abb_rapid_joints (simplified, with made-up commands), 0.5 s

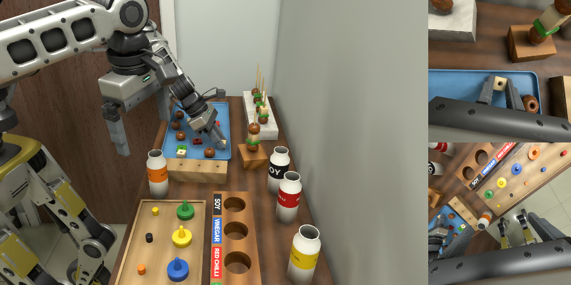R joints 111 25 -92 77 -70 96 -113, 497 -100 261, 1 9 -100, -24 -97 -9, 110. L joints 86 54 -106 100 -130 52 67, 557 266 21, 57 2 -82, 4 -100 0, 23. Torso joints 394. Base. Camera 743 -558 551, -21 82 -53, 97 25 0
T_ROB_R: MoveAbsJ [111.3,25.3,-92.1,76.7,-70.1,96.5,-112.8], v10, fine, tool0;
T_ROB_R: g_MoveTo 110.0;
T_ROB_L: MoveAbsJ [85.8,53.5,-106.3,100.3,-130.0,52.3,67.1], v10, fine, tool0;
T_ROB_L: g_MoveTo 22.5;
Set_torso [393.9];
Set_base [0.0,0.0,0.0];

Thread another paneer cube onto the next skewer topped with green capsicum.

T_ROB_R: MoveAbsJ [111.1,25.3,-92.0,76.8,-70.3,96.5,-112.7], v10, fine, tool0;
T_ROB_L: MoveAbsJ [92.7,56.2,-105.1,102.2,-122.9,57.4,63.3], v150, fine, tool0;
T_ROB_L: g_MoveTo 18.5;
